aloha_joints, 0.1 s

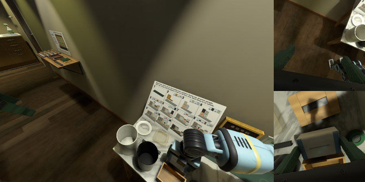R joints 82 46 -92 123 62 -82 110, 353 -176 60, 1 0 -100, -51 -86 -1, 93. L joints 145 98 -92 130 -78 94 -166, 343 421 393, 39 -15 -91, -35 -94 1, 110. Torso joints 460. Base. Camera 166 10 632, 78 9 -62, 12 -99 0
[2.528, 1.719, -1.602, 2.263, -1.356, 1.642, -2.896, 1.00, 1.439, 0.797, -1.612, 2.142, 1.076, -1.433, 1.924, 0.84, 0.460, 0.000, 0.000, 0.000]

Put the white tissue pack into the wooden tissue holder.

[2.528, 1.719, -1.602, 2.263, -1.357, 1.642, -2.896, 1.00, 1.504, 0.810, -1.548, 2.231, 1.174, -1.525, 1.965, 0.75, 0.460, 0.000, 0.000, 0.000]
